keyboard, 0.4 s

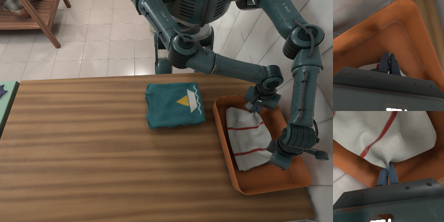R 408 617 286, 25 96 -15, -77 29 56, 5. L 434 619 80, 25 95 -19, -58 0 -81, 6. Base. Camera 665, 3 91 41, 100 -3 0

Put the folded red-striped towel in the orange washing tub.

R> d2 f4 x1 L> d2 f4 x1
